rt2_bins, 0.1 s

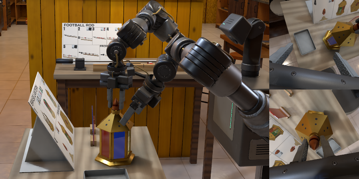R 511 -112 1037, 0 0 -100, -87 49 0, 34. L 480 79 1064, 46 -28 -84, -53 -85 0, 110. Camera 683 1446 1559, -15 -95 -28, -99 15 3

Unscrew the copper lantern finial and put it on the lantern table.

0 128 128 128 128 128 90 255 128 128 128 128 128 128 0
